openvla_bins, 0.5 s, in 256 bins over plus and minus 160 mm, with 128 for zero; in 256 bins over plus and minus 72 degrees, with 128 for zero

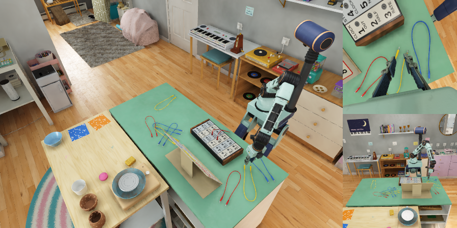R 512 308 1453, 1 62 79, 93 -29 21, 29. Base. Camera 1342, -6 -73 -68

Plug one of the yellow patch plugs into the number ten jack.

140 131 144 145 145 148 53 128 128 128
